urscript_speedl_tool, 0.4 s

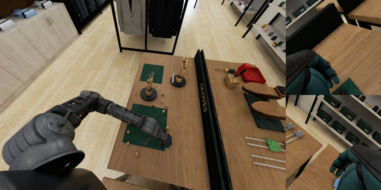R 484 398 -280, 0 100 1, 100 0 -6, 56, tips 15 11 124, 24 82 125, 6 82 125, -10 41 66. L 128 742 120, 1 100 -1, -94 2 35, 21, tips 15 -29 124, 24 -65 125, 6 -65 126, -10 -40 66. Base. Head 53 56. Camera 1521, 0 83 56, 100 0 0

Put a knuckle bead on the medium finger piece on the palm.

speedl(in_tool([0.000, 0.000, 0.000, 0.00, 0.00, 0.00]), a=5) # right
rq_move(107) # right
set_thumb([0.000, 0.000, 0.000]) # right
set_index([0.000, 0.000, 0.000]) # right
set_middle([0.000, 0.000, 0.000]) # right
set_ring([0.000, 0.000, 0.000]) # right
speedl(in_tool([0.000, 0.001, 0.048, 0.00, 0.00, 0.00]), a=5) # left
rq_move(198) # left
set_thumb([0.000, 0.000, 0.000]) # left
set_index([0.000, 0.000, 0.000]) # left
set_middle([0.000, 0.000, 0.000]) # left
set_ring([0.000, 0.000, 0.000]) # left
set_base([0.000, 0.000, 0.000])
set_head([0.00, 0.00])
